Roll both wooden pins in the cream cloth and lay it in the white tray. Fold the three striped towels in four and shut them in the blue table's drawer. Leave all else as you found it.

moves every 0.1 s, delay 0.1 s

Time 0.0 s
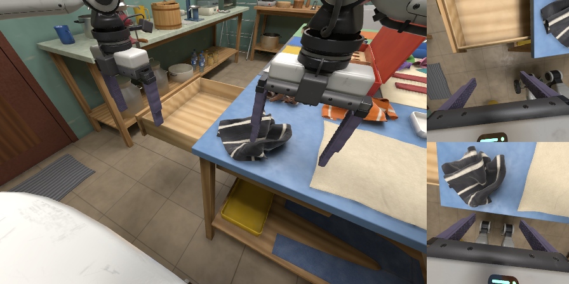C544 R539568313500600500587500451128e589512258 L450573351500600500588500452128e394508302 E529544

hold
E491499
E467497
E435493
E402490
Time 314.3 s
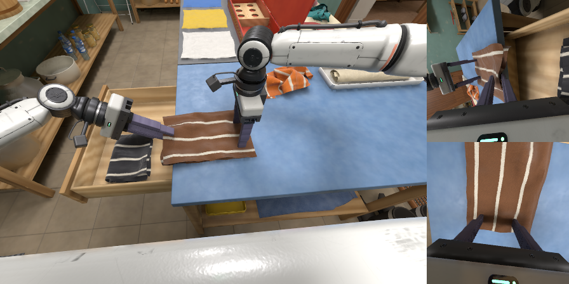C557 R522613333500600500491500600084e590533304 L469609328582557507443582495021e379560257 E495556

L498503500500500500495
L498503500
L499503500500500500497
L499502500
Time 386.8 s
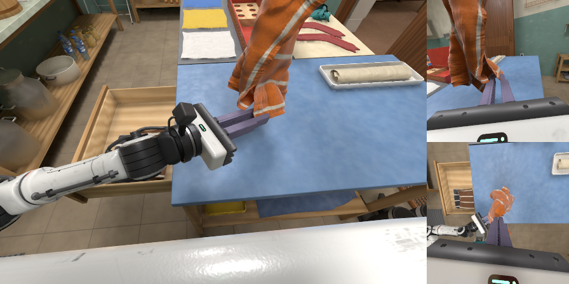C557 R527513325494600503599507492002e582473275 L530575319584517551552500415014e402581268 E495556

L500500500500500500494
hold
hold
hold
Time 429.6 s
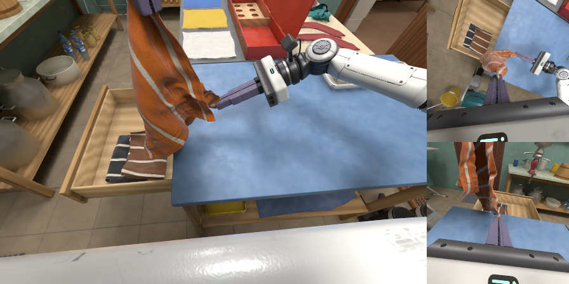C557 R504588339412547490488499599002e612549290 L482523311508600503580492560002e420474264 E495556

R513493494500500496500 L497503497501514500500
R514493494500500496500 L497503496501515500500e494503499
R514494493501500496500 L497503497502515500500
R514493493501500496500 L497503497502515500500
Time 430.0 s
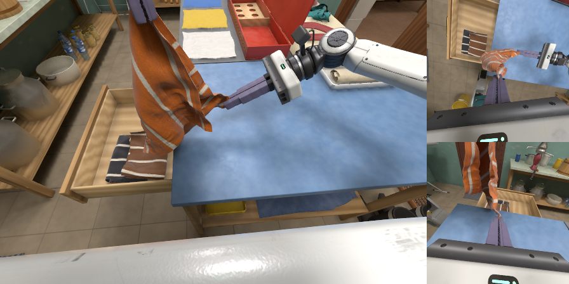C557 R510585337415552490488499599002e616545287 L481524310509600502591490541002e416476265 E495556

R515492493501500496500 L497504496501515500500
R515492493501500496500 L497504496501515499500
R514492492501500495500 L497503496502516499500
R514492492501500495500 L497503497502516500500
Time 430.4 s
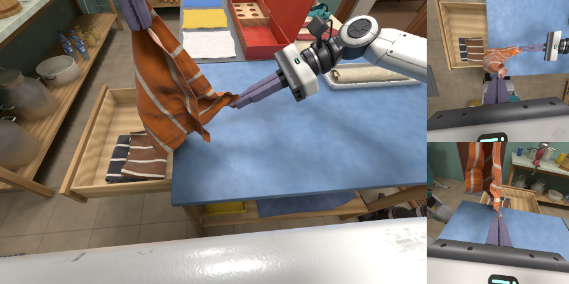C557 R516582334418557492488498599002e621541282 L479526308511599503598489518002e412478265 E495556

R515492493500500495500 L497504496501516500500e494504500
R514491493500499496500 L497504496501515500500
R513491492501500495500e506489493 L497503496502515499500
R513492492501500495500e507489491 L497503497502514499500
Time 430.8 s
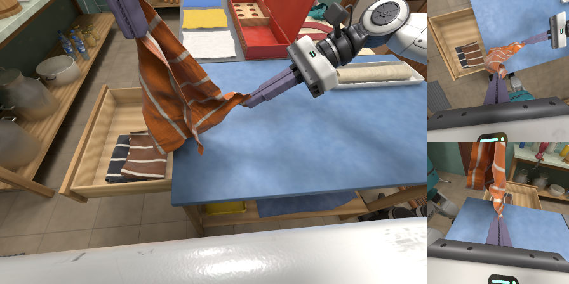C557 R524577330424564492488498599002e625536278 L478527306512599503599488491002e408481266 E495556

R513492493501500495500 L497504497502514500500
R511492493500500495500 L498504497502514500500
R510491492500500495500 L498504496502513500500
R510491492500500495500 L497503496502512500500
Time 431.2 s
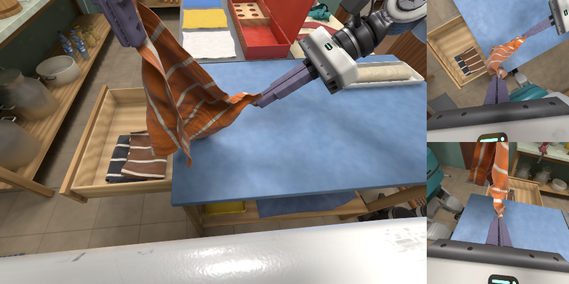C557 R528575327428569493489498599002e626534275 L477529305513599503595488472002e406483266 E495556

R510491492500500495500 L497503497502512500500
R510490492501500494500 L498504497502513500500
R510489491501500494500 L497504496502513499500
R510488491500500494500 L497504496502513499500e492504498
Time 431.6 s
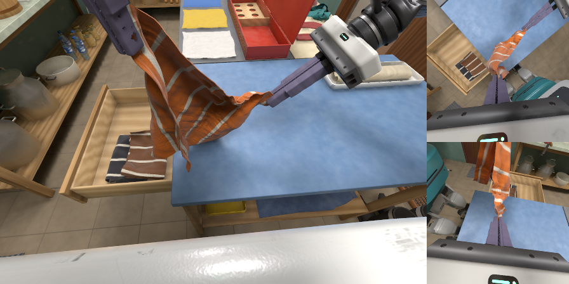C557 R533570323434575494489498599002e628531273 L476530303514599504588489454002e403485267 E495556

R510488491500500493500 L498504496502513499500
R510488491500500492500 L498504496502514500500
R510488490501500492500 L497504496503514500500
R510487489501500492500 L497505495503513499500
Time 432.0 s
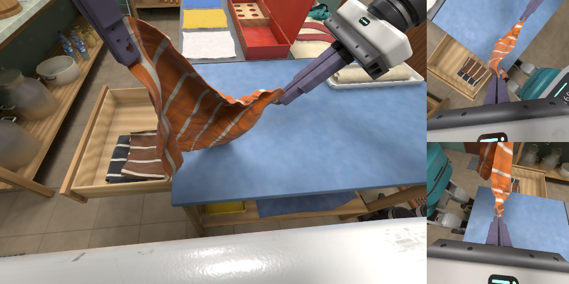C557 R538564319444583495489498599002e629527271 L474533301516599504575491434002e399489267 E495556

R511486490500501493500 L498505495503513499500
R510486490500501492500 L498505496502514499500
R510487490500500492500 L497504496502514499500
R509486490500500492500 L497504495502513500500
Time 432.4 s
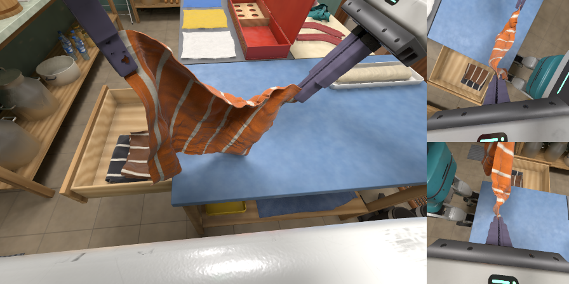C557 R543558314454589497490498599002e628524271 L473535299518598505559493420002e395492267 E495556

R509486489501500492500 L498505495503512500500e494504497
R509487490501500492500 L498505496503512499500e493504496
R509487490500500493500 L497504496502512499500
R509487491500500493500 L498504496502512499500
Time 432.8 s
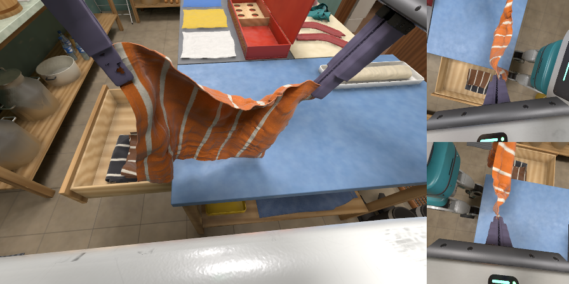C557 R547552310465594498490498599002e627520272 L472537297520598505543496410002e393495266 E495556

R509488492500500493500 L498504496502511499500
R508488492500500493500e496488501 L498504496502510500500
R507489492500501493500 L498503497502510500500
R507490492501501494500 L498503497502509499500
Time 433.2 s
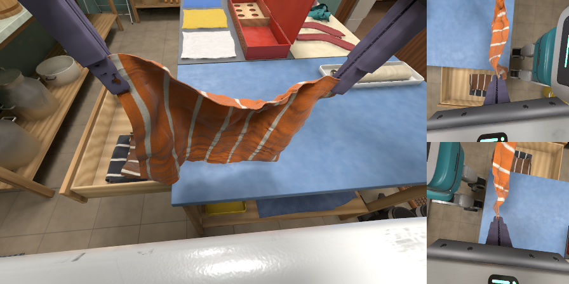C557 R551547306474596498490499600002e626516273 L471538296522598505529498404002e391497266 E495556

R506490493501500495500 L499503497502508499500
R505491494500500495500 L499503497501508500500
R505493495500500495500 L499503498501507500500
R504494496500500496500 L499502498501505500500
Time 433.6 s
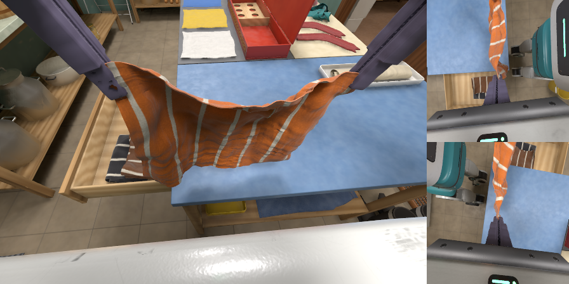C557 R553543303482598500491499600002e624512273 L471539294523597504516501401002e389499266 E495556

R503495496 L499501498501504500500
R502497498500500499500 L499501499501503500500
L500500500
hold
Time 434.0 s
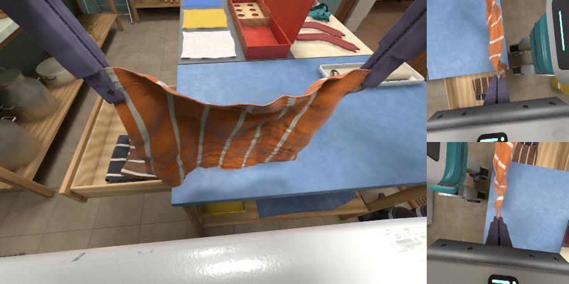C557 R555540302486599500491499600002e623510274 L470540294523597505510502400002e389500265 E495556

hold
hold
R500500500
hold
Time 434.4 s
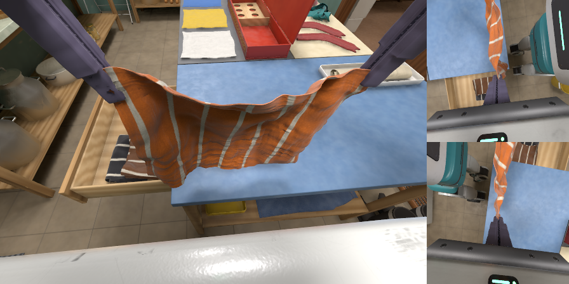C557 R555540302486599500491499600002e623510274 L470540294523597505510502400002e389500266 E495556

hold
hold
hold
hold
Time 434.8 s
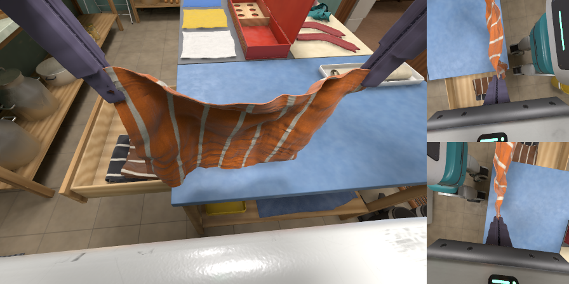C557 R555540302486599500491499600002e623510274 L470540294523597505510502400002e389500266 E495556

hold
hold
hold
hold
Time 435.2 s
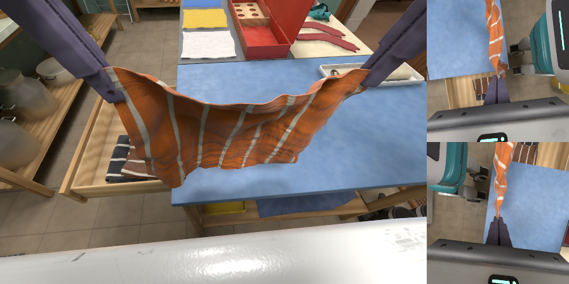C557 R555540302486599500491499600002e623510274 L470540294523597505510502400002e389500266 E495556

hold
hold
hold
hold
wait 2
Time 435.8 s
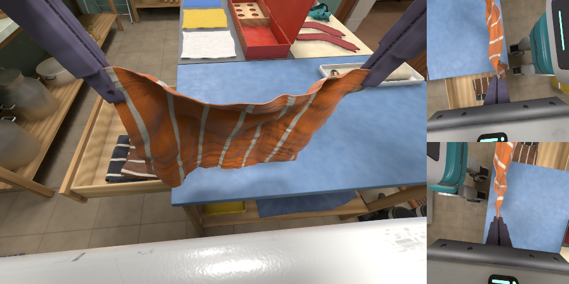C557 R555540302486599500491499600002e623510274 L470540294523597505510502400002e389500266 E495556

hold
hold
hold
R501504501 L500504501
R501508501 L500508501500500501500
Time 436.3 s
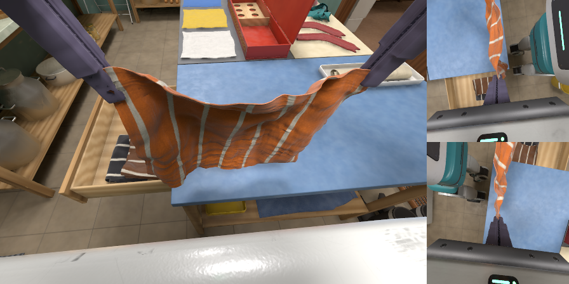C557 R555540302486599500491499600002e623510274 L470540294523597505510502400002e389500266 E495556

R502510502501500500500 L500510502500500502500
R502512502 L499512502501500503500e501498501
R502514503501501501500 L499514502501500503500
R502515503502501501500 L499515503501500503500
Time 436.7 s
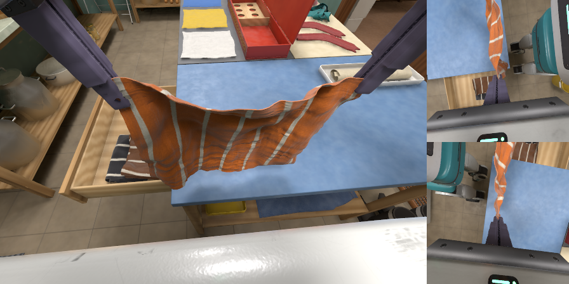C557 R555545302486599501491498600002e625513273 L470545295521598505510503401002e389500266 E495556

R503516504 L500516504500500503500
R502516504501500500500 L500516503500500503500
R501515504501500500500 L499515504501500503500
R500514504502500501500 L499514504502500502500
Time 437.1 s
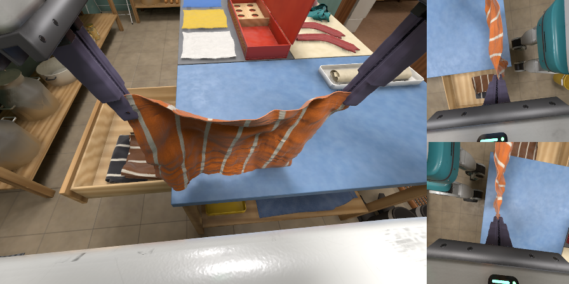C557 R556553304485599503492496600002e627517271 L470553296515599506510504401002e390502269 E495556

R500514505 L499514505501500502500
R500514506501500500500 L499514506501500502500
R499513508501500499500 L500514508
R499513510502500499500 L499514510501500501500
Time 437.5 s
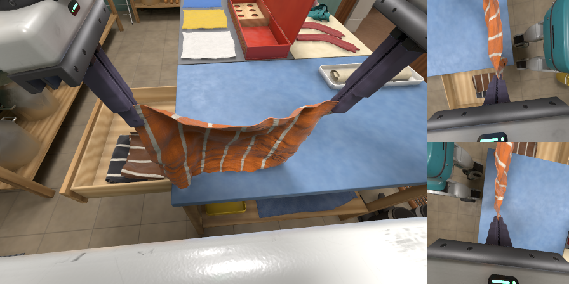C557 R556559306485599504492494599002e628519270 L470558298513599507510506401002e391504270 E495556

R499514511502500499500 L499514511502500501500e502503503
R499514512502500499500 L499513512502500501500e503502503
R499513513502500499500 L499513513e503503504
R499514513502500498500 L499514513501500501500
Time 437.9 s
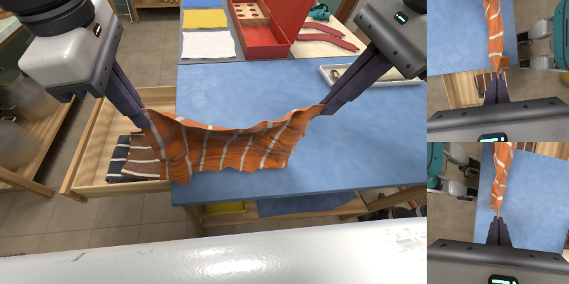C557 R556565311487599507491492599002e627521272 L469564303511599509510508401002e391505272 E495556

R499513514 L499513513502500502500
R499512514501500499500e496498505 L499512514
R499513513502501499500e496500505 L499512514501500501500
R499512513502501498500e496501506 L498512513501500501500
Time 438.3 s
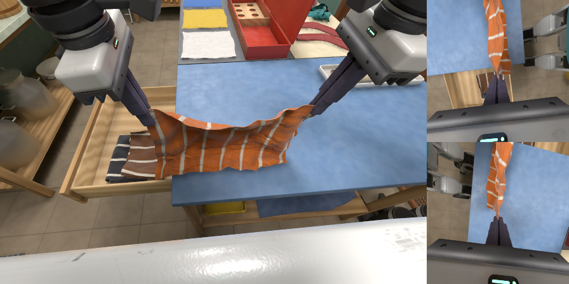C557 R555571318489599508491491599002e625522275 L469571310509599511510510401002e393508275 E495556

R499511513 L499512513502500501500
R499511513501500499500 L499512513501500502500
R499512512502500499500 L499511513501500502500
R499511513502500498500 L499511513501500502500
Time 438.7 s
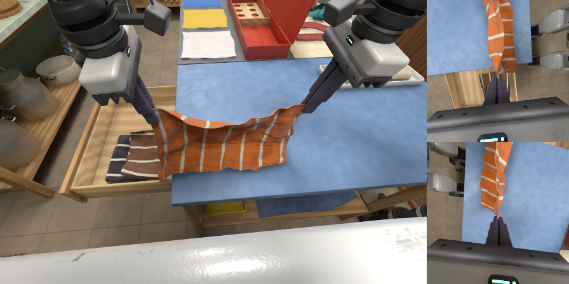C557 R555577324491599510492489599002e624523278 L468576316506599512509511401002e395510278 E495556

R498511513501500498500 L499511512
R498511513501500498500 L499511513501500501500
R499510513 L499510513501500502500
R499510513501500499500 L499510513501500502500
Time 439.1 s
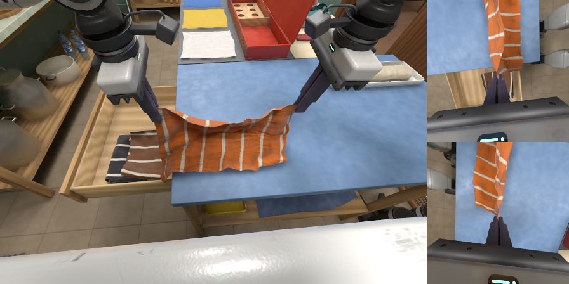C557 R554581329494599511491488599002e621523281 L468581321504599513509512401002e397512280 E495556

R499509514501500499500 L499509514
R499509513501500499500 L498509513501500501500
R499508513501500499500 L498508513
R499506513501500499500 L499506513501500501500
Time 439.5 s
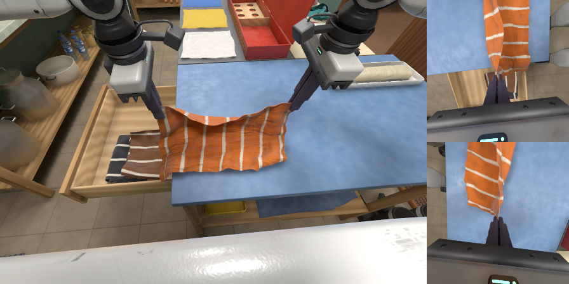C557 R554585335496599512491487599002e619525284 L467585327502599513509513401002e400514282 E495556

R499505513 L499505513501500501500e506500504
R499505514502501500500 L499505513e505499503
R499505514 L499505514502500500500
R499505514502500500500 L499505515
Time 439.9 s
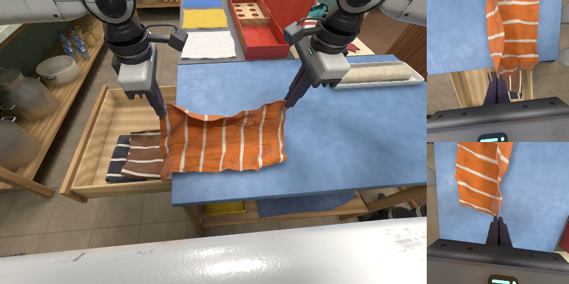C557 R553588341497599514491486599002e616526287 L467588332501599514509514401002e402515284 E495556

R498505515 L499505515
R498504515 L499504514501500501500
R499504514501500500500 L499503514
R499503513502500500500 L499503513502500500500
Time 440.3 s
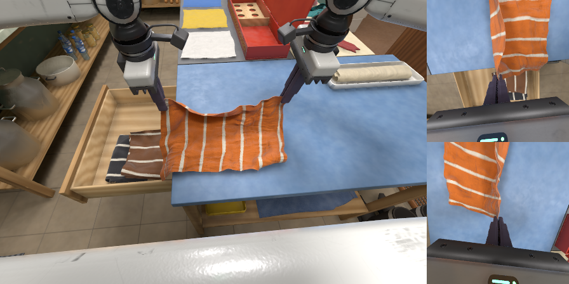C557 R553590347497599515491485598002e613527290 L466590339500599516509515402002e404517286 E495556

R499503512 L499503512
R499503510 L499503511
R499502508501500500500 L500502509
R500501506e497497502 L500501506501500501500
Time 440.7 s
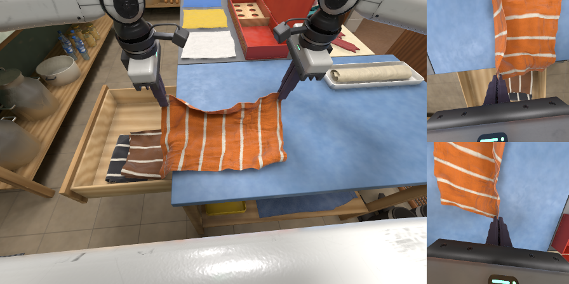C557 R552592352497599516491484598002e611527292 L465591344500599517509517402002e406518288 E495556

R500500504 L499501503
hold
L500500500
R500500500
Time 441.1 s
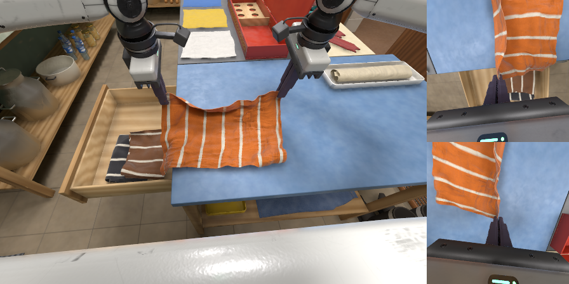C557 R552592354497599517491483598002e610526292 L465591346499598518509518402002e407518288 E495556

hold
R501501502 L500500503
R501501505501500500500 L500500506
R501501508 L501501507501500500500
R502500510501500500500 L501501508
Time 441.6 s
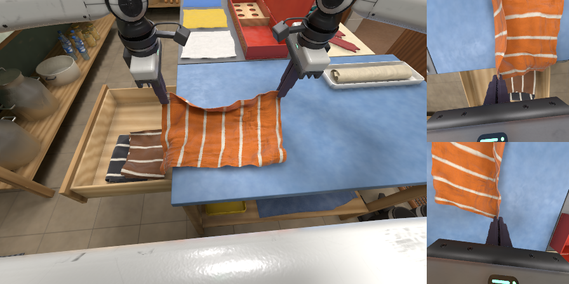C557 R552592355497598517491482598002e610527293 L465591347499598518509518402002e408519289 E495556

R502501510501500500500 L500501510501500500500
R502501511502500500500 L500501512502500499500
R502501512 L501501512e504499502
R502501512502500500500 L501501512502500500500
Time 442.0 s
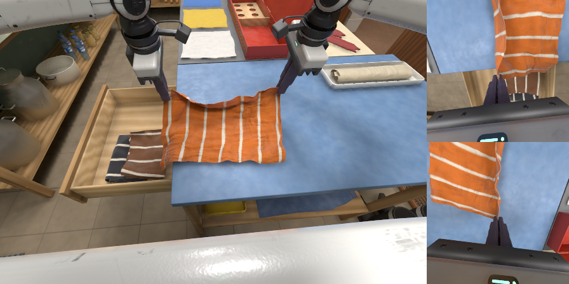C557 R553592360497598519491481598002e608527294 L466592352500598519509519402002e409520289 E495556

R501502512 L501501513
R501501512502500500500 L500502512502500500500
R501500512 L499501512502500500500
R500500511502500501500 L499500511
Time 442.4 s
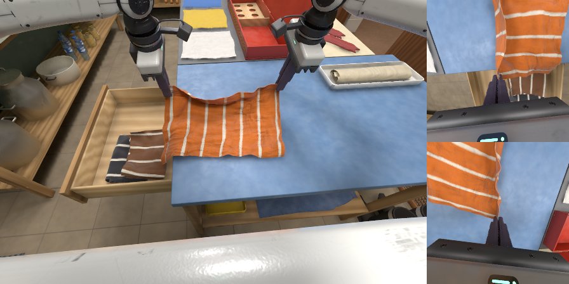C557 R554593365497598521491479597002e606528295 L466593357500598521509521403002e412520291 E495556

R499501511 L500500511502500500500
R499501511502500500500 L499501511
R499500512 L499501511502500500500
R499500512502500500500 L499500512
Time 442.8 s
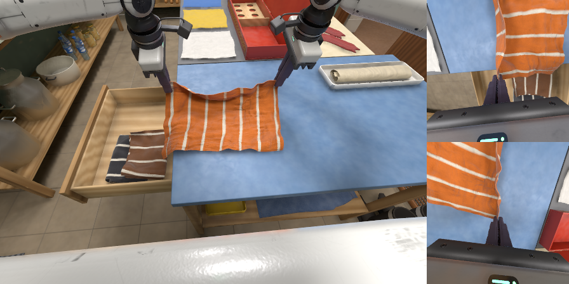C557 R553593371496597523491476597002e603529297 L465593363500597523510523403002e414522292 E495556

R499501511 L499500512502500500500
R499501512502500500500 L499500512502500500500
R498500512 L499500512502500500500
R498500512502500501500 L498500512502500500500
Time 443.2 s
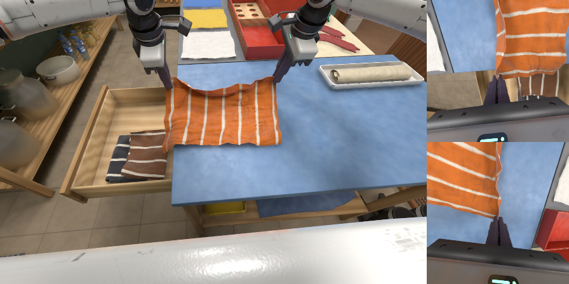C557 R553594376496597525491474596002e600529299 L465593368500597526510526404002e417523293 E495556

R499500511 L498500511
R499500510502500500500 L499500510502500500500
R499500509 L499500509
R499500508502500500500 L499500508502500500500
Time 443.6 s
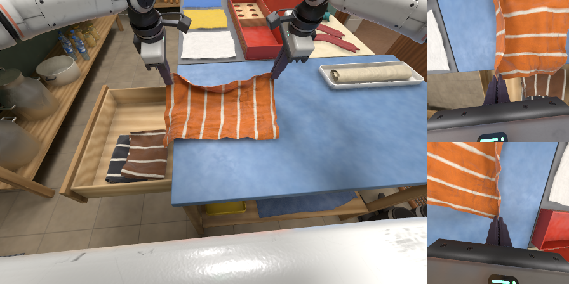C557 R552594380495596527491473596002e598530300 L464593372500596528509528404002e419524294 E495556

R499500507 L500500507
R499500505 L499500505
hold
R500500501
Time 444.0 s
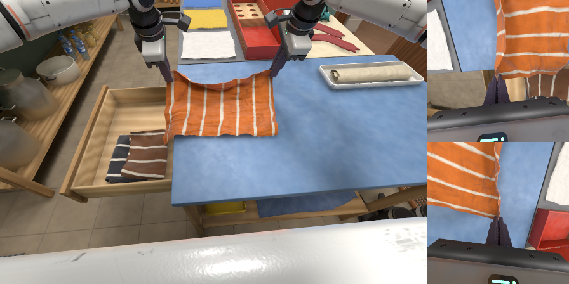C557 R552594383495596529491471595002e597530301 L464593375500596529510529405002e420525295 E495556

L500500500
hold
R500500499
R500499497500501500500 L499499498500501501500
